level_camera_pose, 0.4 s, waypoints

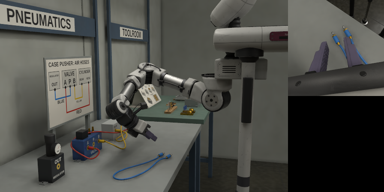R 26 366 1309, 62 64 45, 59 0 -81, 31. Base. Camera 468, 0 14 99, 100 1 0
R506591577562564545559500419031 B500500500

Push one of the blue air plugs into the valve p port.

R510594576546564562580500440031
